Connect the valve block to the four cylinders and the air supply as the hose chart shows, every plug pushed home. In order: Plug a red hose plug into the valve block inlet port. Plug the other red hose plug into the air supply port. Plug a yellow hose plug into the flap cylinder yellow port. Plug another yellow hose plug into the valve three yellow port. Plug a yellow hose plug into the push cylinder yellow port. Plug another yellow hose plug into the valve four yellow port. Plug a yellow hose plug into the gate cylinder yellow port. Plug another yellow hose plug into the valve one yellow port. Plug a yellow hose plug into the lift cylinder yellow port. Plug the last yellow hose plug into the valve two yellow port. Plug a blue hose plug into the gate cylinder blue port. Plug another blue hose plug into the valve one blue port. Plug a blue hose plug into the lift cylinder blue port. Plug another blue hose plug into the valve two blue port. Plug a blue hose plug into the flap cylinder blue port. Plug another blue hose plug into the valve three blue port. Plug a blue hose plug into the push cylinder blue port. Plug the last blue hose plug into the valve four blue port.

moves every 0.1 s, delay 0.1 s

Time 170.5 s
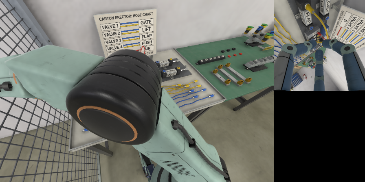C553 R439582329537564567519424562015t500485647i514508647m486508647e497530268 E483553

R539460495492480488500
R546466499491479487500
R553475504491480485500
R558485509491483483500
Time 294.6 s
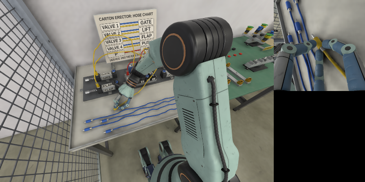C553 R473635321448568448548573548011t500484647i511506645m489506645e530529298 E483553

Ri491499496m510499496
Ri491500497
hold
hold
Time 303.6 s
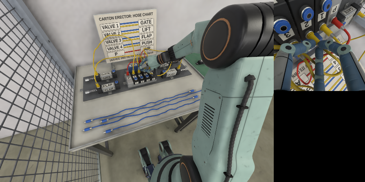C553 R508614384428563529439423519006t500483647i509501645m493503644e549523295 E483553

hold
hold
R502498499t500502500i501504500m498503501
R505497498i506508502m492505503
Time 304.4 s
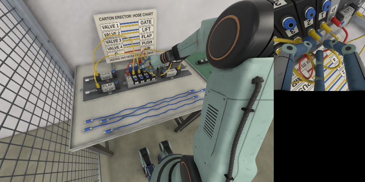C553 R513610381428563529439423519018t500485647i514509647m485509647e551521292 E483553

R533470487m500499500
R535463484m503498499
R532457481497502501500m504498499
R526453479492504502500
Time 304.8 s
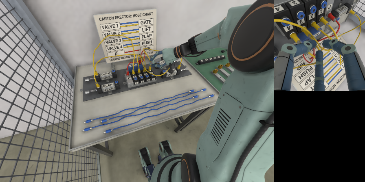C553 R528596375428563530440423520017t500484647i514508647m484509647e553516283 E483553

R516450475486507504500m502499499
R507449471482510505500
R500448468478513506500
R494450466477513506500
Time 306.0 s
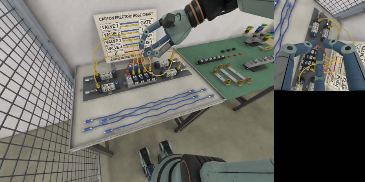C553 R507551332427568509488474596015t500484647i514508647m487508646e547506240 E483553

R447512472476515502500
R447516473476515502500
R449521474476515501500
R450527475476515500500
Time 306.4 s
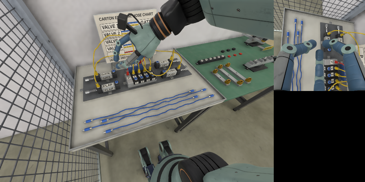C553 R485557319428569501510509599015t500484647i514508647m487508646e555506235 E483553

R452533478476515500500
R456537480477515500500
R461543482477515499500
R465548485477515498500
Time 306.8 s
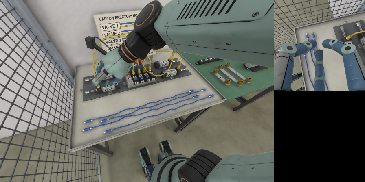C553 R465572310428569493532541586015t500484647i514508647m487508646e559506243 E483553

R469553488476515498500
R473556490476515497500
R478558492477515496500
R480559494478515495500
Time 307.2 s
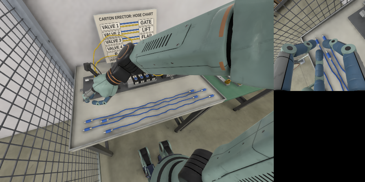C553 R453595304429569485551564557015t500484647i514508647m487508646e550507257 E483553

R482557495480514495500
R483556495482512496500
R485549495487509497500
R487540496492506498500
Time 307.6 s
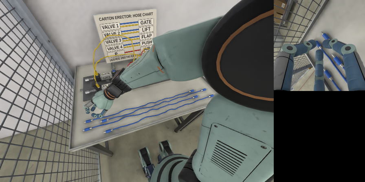C553 R445619302431569478563573527015t500484647i514508647m487508646e536513272 E483553

R491529496
R494519498
R497509499
R499503499
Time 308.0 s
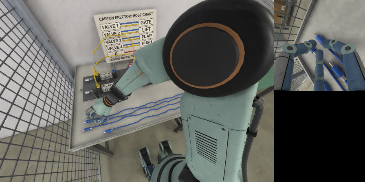C553 R442630301431569477565573521015t500484647i514508647m487508646e527518279 E483553

hold
hold
R496503499500499500500
R493506498
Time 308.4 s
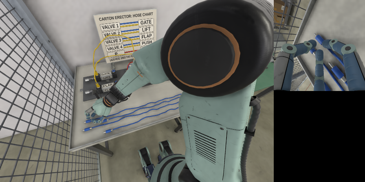C553 R441630301431568477565573521015t500484647i514508647m487508646e527519280 E483553

R493507498
R496507499
R499507500
R500506500500499500500
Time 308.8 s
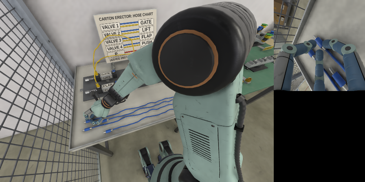C553 R439633300431568477565573521015t500484647i514508647m487508646e524521281 E483553

R500506500
R500506500
hold
hold
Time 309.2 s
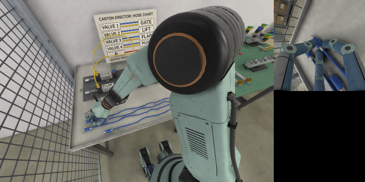C553 R439635300431568476565573522014t500484647i513507646m487507646e522522283 E483553

hold
Rt500498500i485493493m515492493
hold
Rm512494494
Ri489498495m511499495
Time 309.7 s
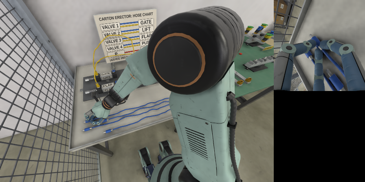C553 R439636300431569476565573522009t500483647i510503645m491502645e522522283 E483553

Ri489500496
hold
Ri489499495
hold
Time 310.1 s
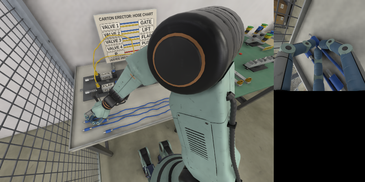C553 R439636300431569476565573522009t500483647i510503645m491502645e522522283 E483553

hold
R500495500
R500489500
R501482502503499500500
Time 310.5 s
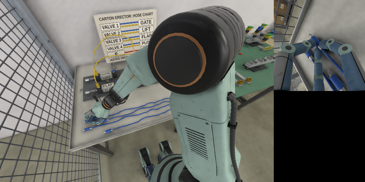C553 R439635300431569476565573522009t500483647i510503645m491502645e523522282 E483553

R502477506506498500500
R503472512512496499500
R505468518518493498500
R506466522522491497500
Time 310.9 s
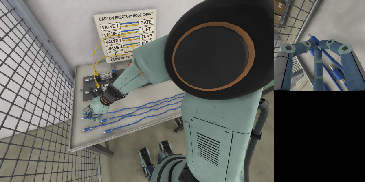C553 R440626303432571481564570531009t500483647i510503645m491502645e528517277 E483553

R507466525524490497500
R506467526525489496500
R507469527525489495500
R508474529524489494500
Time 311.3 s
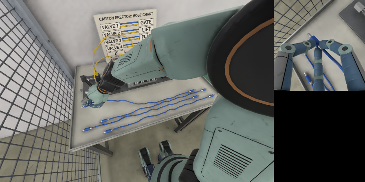C553 R443611314437578497560551562009t500483647i510503645m491502645e537512269 E483553

R509479532524489492500
R509488535523489491500
R510494538523488490500
R511498540523488489500
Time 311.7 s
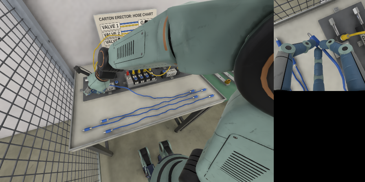C553 R447602328444582515550518584009t500482647i510503645m491502645e539511267 E483553

R511499540522488488500
R511499540521489486500
R511499541521489485500
R510499540520488485500
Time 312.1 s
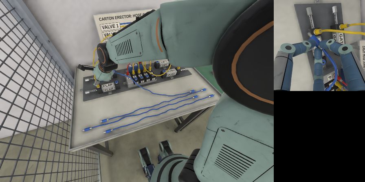C553 R452601346455583533533481592009t500482647i510503645m491502645e537512270 E483553

R511499540519488484500
R511500540518489483500
R511500540518489482500
R510501540517490481500
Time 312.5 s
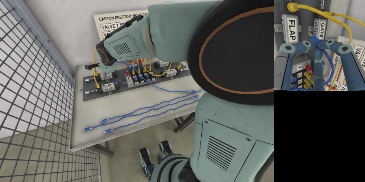C553 R457601364466580549509451587009t500482647i510503645m491502645e533515275 E483553

R509503537515491483500
R507507531512493487500
R504512525509495490500
R501514516
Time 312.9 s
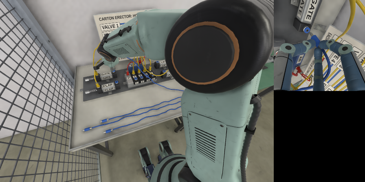C553 R461602381477575562483434573009t500482647i510503645m491502645e528519282 E483553

R500513509502499498500
R500508504
hold
hold
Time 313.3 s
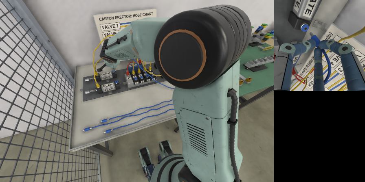C553 R461606386479573565477432569009t500482647i510503645m491502645e525522285 E483553

hold
R500502499500499499500
R500504499501497498500
R499505499502496497500
R499505499503496496500
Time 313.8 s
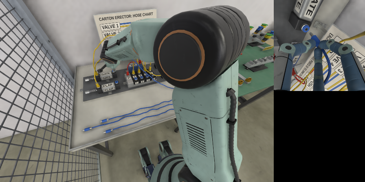C553 R461607385479573565475432569009t500482647i510503645m491502645e525522286 E483553

R499505498503495496500
R499506498502496497500
R500506499501498497500
R500506500
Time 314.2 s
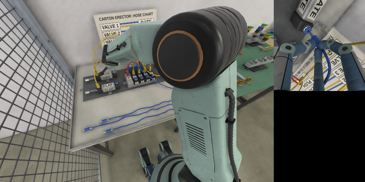C553 R461610385478572566467431564009t500482647i510503645m491502645e525523286 E483553

R500505500
R500505500500499500500
R501505499
R501506499500500500500
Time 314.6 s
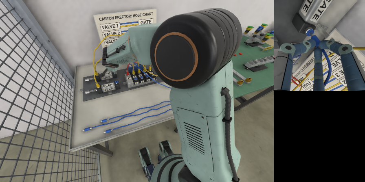C553 R461612385479572566465431564009t500482647i510503645m491502645e524523287 E483553

R500506499
R500507499
R500508499
R500508500
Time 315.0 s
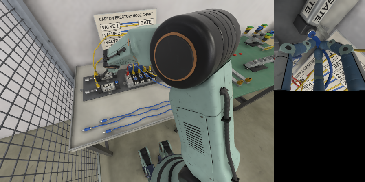C553 R461613384479571567466431563009t500482647i510505645m491504645e524524287 E483553

hold
hold
R501507500
R501511500
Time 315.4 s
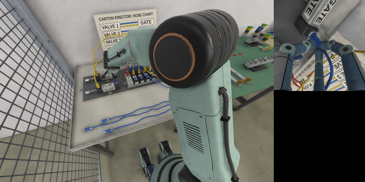C553 R461614384479571567466430563010t500482647i509506646m491505645e523524287 E483553

R501514500i490494494m511496494
R501516499i490492494m511494494
R501517498i490492494m511494494
R500517499
